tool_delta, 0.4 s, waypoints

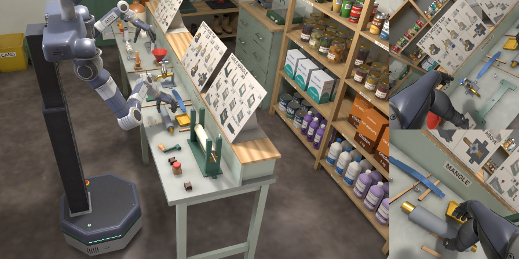R -138 1165 1699, 0 100 0, 96 0 29, 60, tips 15 9 125, 21 84 126, 4 84 126, -12 85 122, -27 87 110. L -292 925 2105, 0 100 0, -100 0 -3, 96, tips 15 12 123, 21 -106 124, 4 -106 125, -13 -107 122, -28 -104 102. Base. Camera 1243, 1 61 79, 100 -2 0

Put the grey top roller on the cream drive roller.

R499500554500500500499t500500500i500500500m500500500r500501500l500499500 L500500500500500500500 B500500500
